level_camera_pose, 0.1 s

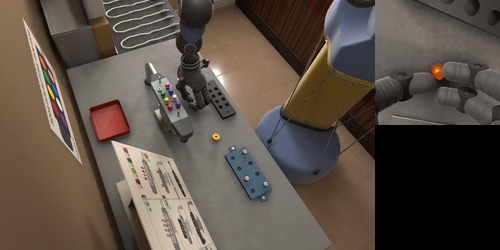R 63 757 532, 12 98 -13, 69 -17 -71, 2, tips 0 -14 159, 15 14 161, -15 7 158. Base. Camera 769, 5 86 50, 100 -6 0
R516689383512598487569483429002t500500500i500500500m500500500 B500500500

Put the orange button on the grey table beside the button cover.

R516689383512598487569483429000t500505497i500494497
